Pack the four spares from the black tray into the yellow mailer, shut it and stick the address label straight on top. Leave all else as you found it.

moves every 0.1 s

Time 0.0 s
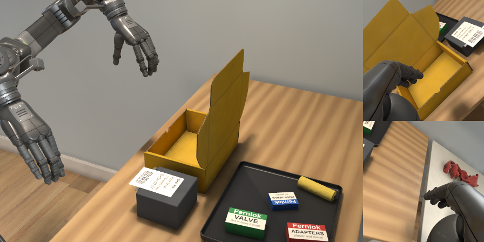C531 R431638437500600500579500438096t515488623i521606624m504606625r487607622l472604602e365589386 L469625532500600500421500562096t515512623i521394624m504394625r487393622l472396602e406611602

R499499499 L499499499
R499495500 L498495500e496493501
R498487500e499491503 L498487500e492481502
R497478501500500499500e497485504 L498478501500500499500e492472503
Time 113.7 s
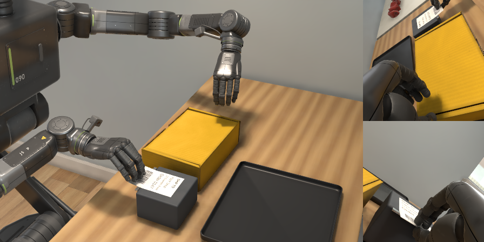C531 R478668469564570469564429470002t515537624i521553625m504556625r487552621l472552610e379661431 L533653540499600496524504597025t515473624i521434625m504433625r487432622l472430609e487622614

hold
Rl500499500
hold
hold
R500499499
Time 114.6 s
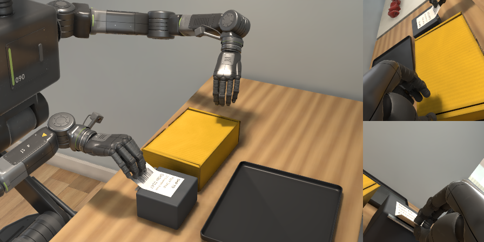C531 R479665468564571469564429470000t515540623i521552625m504553625r488551621l473551610e381660430 L533653540499600496524504597025t515473624i521434625m504433625r487432622l472430609e487622614

R506482497t501508497i499494498
R505480497
R505477497i500493498r500498499e510490496
R505477497i500493497m500498499r499502501e511488496
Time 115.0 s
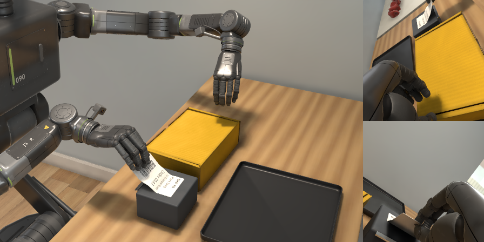C531 R482657467564571469564429470000t515541623i521552625m504553625r488547620l473551610e384658429 L533653540499600496524504597025t515473624i521434625m504433625r487432622l472430609e486622614

R506476497t501508498
R505474497m500497499l500499500
R503469498
R504464505i499493497
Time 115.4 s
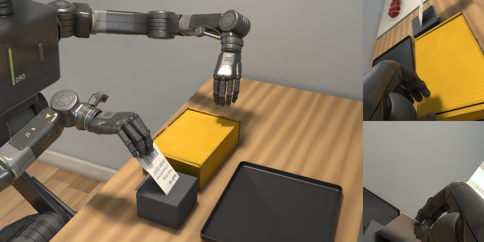C531 R484647466564571469564429470000t515541623i521552625m504553625r488549621l472550610e388653428 L533653540499600497524504597025t515473624i521434625m504433625r487432622l472430609e486622614

R509459516t501508497i499492497e536486509
R517466530500501500500e549489520
R525479542500502500500e555494533
R529493550500502500500e553500542
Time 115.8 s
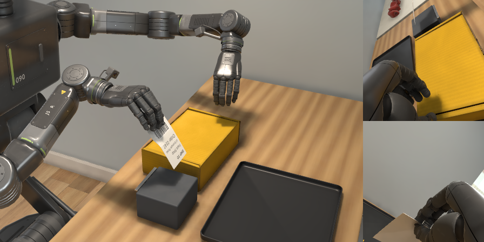C531 R491636478563571469564430468000t515541623i521552625m504553625r488549621l472550610e405649435 L533653540499600497524504597025t515473624i521434625m504433625r487432622l472430609e486622614

R531498553e549501547
R530501552500502500500e543499548
R529501551500502500500e538497549
R528501551500502499500e534495549
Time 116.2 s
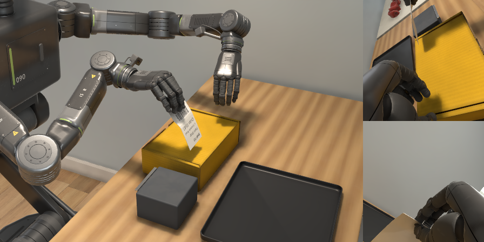C531 R504637499562571467563430467000t515541623i521552625m504553625r488549621l472550610e423649455 L533653540499600496524504597025t515473624i521434625m504433625r487432622l472430609e486622614

R526501546e527494546
R522500539500501499500e522490538
R517500531e518485528
R511500520e513485517
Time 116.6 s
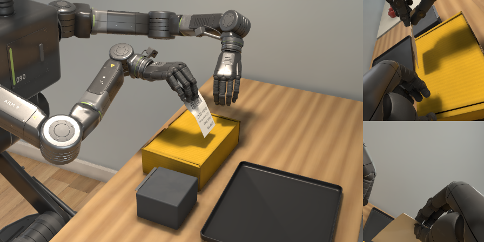C531 R512637514562571466562429466000t515541623i521552625m504553625r488549621l472550610e432645470 L533653540499600496524504597025t515473624i521434625m504433625r487432622l472430609e487622614

R505499509501500500500e507490507
Re502497502
hold
hold
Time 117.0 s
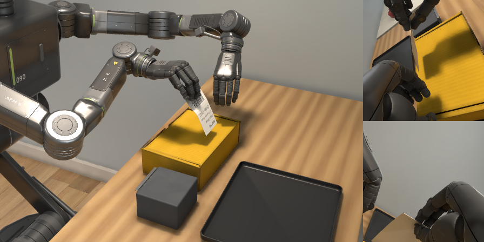C531 R513637515562571466562430465000t515541623i521552625m504553625r488549621l472550610e434643472 L533653540499600496524504597025t515473624i521434625m504433625r487432622l472430609e487622614

hold
hold
R498499499
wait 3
R499506499500502500500e502496501
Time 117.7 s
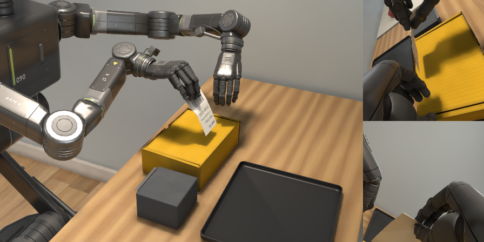C531 R513637515562571466562430465000t515541623i521552625m504553625r488549621l472550610e433643472 L533653540499600496524504597025t515473624i521434625m504433625r487432622l472430609e487622614

R500514499500504500500e503493501
R500518499500504500500e503493501
R499517500e501498501
R494515503500501500500
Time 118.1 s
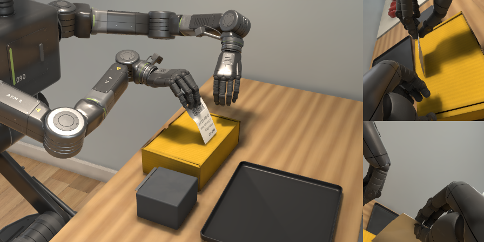C531 R513645515560571463561430463000t515541623i521552625m504553625r488549621l472550610e434641471 L533653540499600496524504597025t515473624i521434625m504433625r487432622l472430609e486622614

R489514505 L499498499
R486512507
R486512506t501508498i499491497 L498498498
R488513506 L493501490
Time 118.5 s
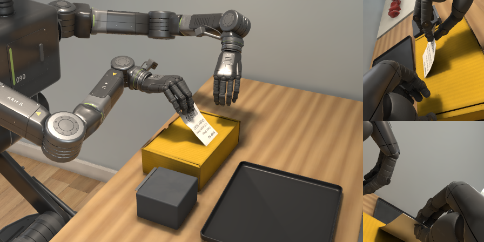C531 R508650518560571463560430463000t515541623i521551625m504553625r488549621l472550610e433645472 L533653539499600496524504597025t515473624i521434625m504433625r487432622l472430609e487622614

R490515505m500496499l500499500 L487504479
R492516504t501509497i499491496 L481507469
R492516503m501495498 L478508462
R492517503e497507502 L476509458500501500500
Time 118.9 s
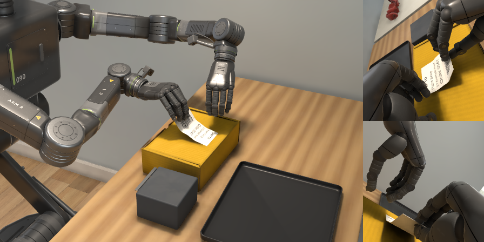C531 R505657519560571463560430463000t515540624i521551625m504552626r488549621l472549610e431649473 L526656527499600497524503597025t515473624i521434625m504433625r487432622l472430609e487624610

R492517503e497506502 L476510459
R493516503 L479514465
R493514503 L484517473
R494509503 L490518484e500507492
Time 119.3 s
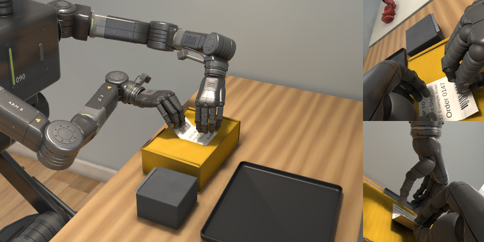C531 R503663521560571463560430463000t515540624i521551625m505552625r487550621l472549610e430651474 L519662514499600497525503597025t515473624i521434625m504433625r487432622l472430609e487628602

R497503501 L495516493
L498510498
Rt501511496m500497499r501498499
L499502500
hold
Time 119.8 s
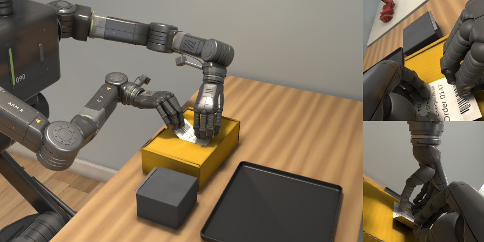C531 R503664521560571463561430463000t515539624i521550625m504552626r488551621l472549610e430652474 L519665513499600497525503597025t515473624i521434625m504433625r487432622l472430609e487629602

hold
Rt500506498i500496498m500499499r500499499
Rt500500501i500499500m500500499r499500500 Lt500500501
Rt500499500i500501500m500501500r500501500l500501500
Rt500498500i500502500m500502500r500502500l500502500
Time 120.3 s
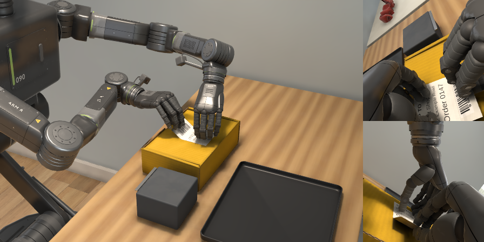C531 R503664521560571463561430463000t515538625i521551625m504552625r488551621l472549609e430652474 L519665513499600497525503597025t515473625i521434625m504433625r487432622l472430609e487629601

Rt500498499i500503499m500503500r501503500l500503500
Rt500497499i500503500m500503500r500504500l500504500
Rt500491500i500510501m500510501r500509500l500510500 Lt499501500
Rt500490500m500509500r500509500l500513500
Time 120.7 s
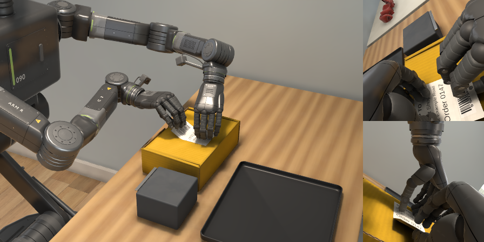C531 R503664521560571463560430463012t515532624i521558625m504560626r488559621l472557609e430652474 L519665513499600497525503597025t516473625i521434625m504433625r487432622l472430609e487629601

Rt500491500i500507500m500506500r500507501l500510500
Rt500493500i500503500l500507500
Rl500503500
hold
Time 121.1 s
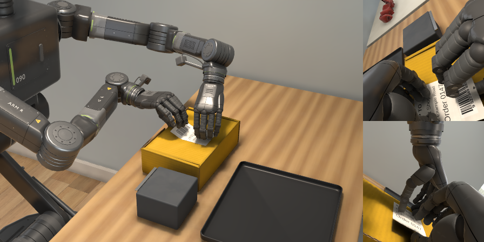C531 R503664521560571463560429463020t515528623i521563625m504563625r488563622l472566609e430652474 L519665513499600497525503597025t516473625i521434625m504433625r487432622l472430609e487629601

R494498503t500495501
R487497506
R481493503 Lt498500499
R481487491501500501500t500497501
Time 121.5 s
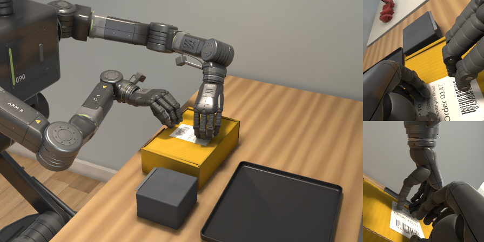C531 R498662522560571463560430463024t515524624i521563625m504563625r488563622l472566609e429653474 L519665513499600497525503597025t515473624i521434625m504433625r487432622l472430609e487629601

R484481475501499502500t500503501e495492473
R488477462502499503500t500506500e492488463
R492476455502499503500e489486458 L496502502t498501501
R495478453502499504500e485488458 L490502506
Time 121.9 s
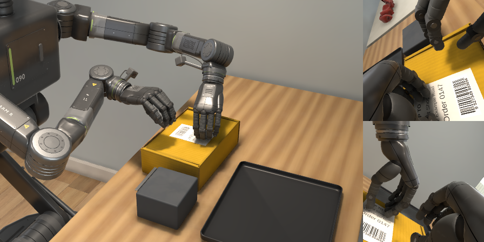C531 R494654507558574466564433462019t515529625i521563625m504563625r488563622l472566609e426649461 L518665513499600497525504597025t513473624i521434625m504433625r487432622l472430609e487629602

R498480451502499503500e482488458 L484502509
R500482451502499503500e479488460 L482503511
R502484452e479488464 L481503511t503501501
R502486457501500502500 L481502511t504502501
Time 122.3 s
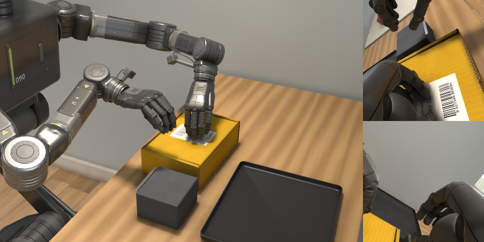C531 R495648489555577468567436461019t515530624i521563625m504563625r488563622l472566609e419644446 L512666517500600496525504597023t511472624i521434625m504433625r487432622l472430609e486630608

R502490464501500502500 L481502511
R502491472501499502500 L482503511t505503501
R501493481 L482503511
L482503511t505503501
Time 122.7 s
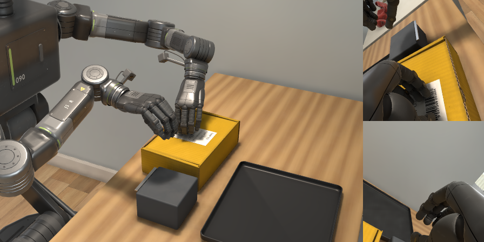C531 R496645479554579470569439461019t515530624i521563625m504563625r488563622l472566609e413642438 L505666520500600496525504597024t513472624i521434625m504433625r487432622l472430609e485631614

L485499509
L491493505
L496490502t503503500
L499491500t499500499
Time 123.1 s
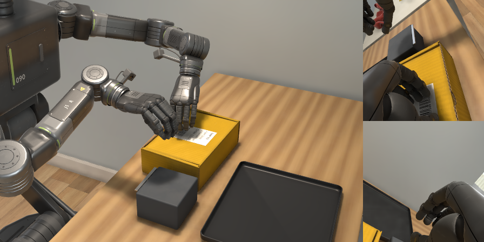C531 R496645479554579470569438461019t515530624i521563625m504563625r488563622l472566609e413642437 L502664522499600497525504597027t518475625i521434625m504433625r487432622l472430609e484630617

R499499499 Lt497499499
hold
hold
R498498495t500498500i500503500m500503500r500504500l500503500 L501487505t500503500i500496500m500497500r500497500l500497500
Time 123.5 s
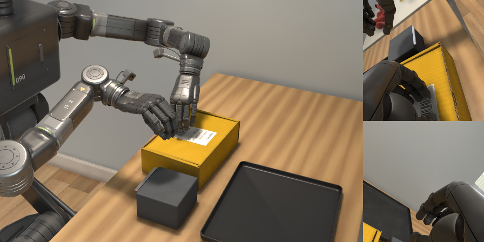C531 R496645479554579470569438461019t515530624i521563625m504563625r488563622l472566609e413642437 L503663522499600497525504597026t515474624i521434625m504433625r487432622l472430609e484630617

R498496490t500492500i500509500m500509500r500509500l500509500 L506475510t500509500i500490500m500491500r500491500l500491500
R498495486t500487500i500514500m500514500r500514500l500513500 L514467520t500514500i500486500m500486500r500488500l500487500
R498494485t500483500i500517500m500517500r500515500l500516500 L522471529t500516500i500483500m500484500r500486500l500483500e499484513
R498494482t500484500i500515500m500515500r500513500l500514500 L530477539t500514500i500486500m500487500r500486500l500487499
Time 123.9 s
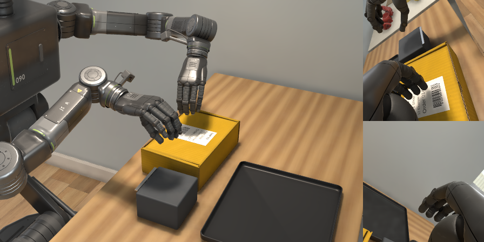C531 R496643473554579470569438461050t515514625i521580625m504580626r488580622l472583610e410641434 L509652531499600496525504597058t515489624i521416625m504416625r487418622l472412610e484625621

R498493482i500510500r500510499e489492488 L534484543m500492500
R498494482l500504499 L535488544
R497494483r500503500 L535488543
R497495485 L533489540
